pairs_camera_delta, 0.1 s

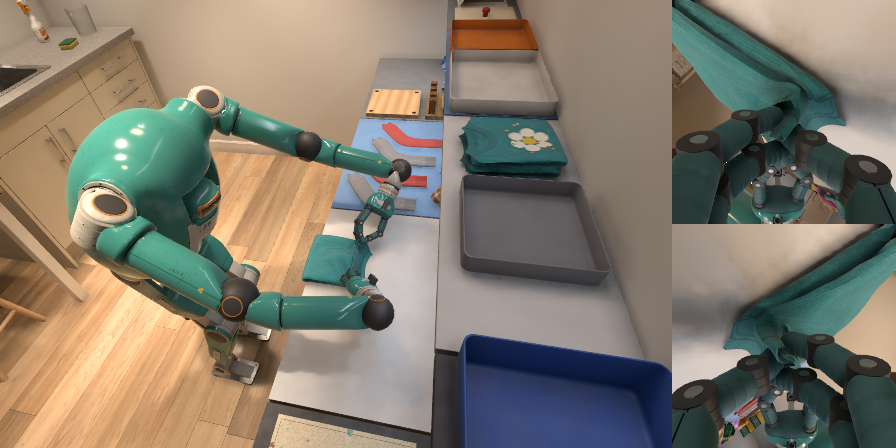R 52 144 1025, -16 -19 97, -85 -47 -23, 0, tips 0 -7 145, 12 6 147, -12 -6 143. L 81 45 1118, -47 88 -5, 85 47 23, 0, tips 0 5 146, 12 -8 148, -12 -1 145. Base. Camera 877, -7 -70 -71

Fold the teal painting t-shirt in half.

R: position x=+0 y=+0 z=-3 grip=+12 thumb thumb_x=+0 thumb_y=-13 thumb_z=-1 index index_x=+0 index_y=+15 index_z=-1 middle middle_x=+0 middle_y=+27 middle_z=+3 | L: position x=+1 y=-2 z=-1 grip=+21 thumb thumb_x=+0 thumb_y=+18 thumb_z=-1 index index_x=+0 index_y=-16 index_z=-2 middle middle_x=+0 middle_y=-21 middle_z=+1 | base forward=+0 left=+0 turn_left=+0.0
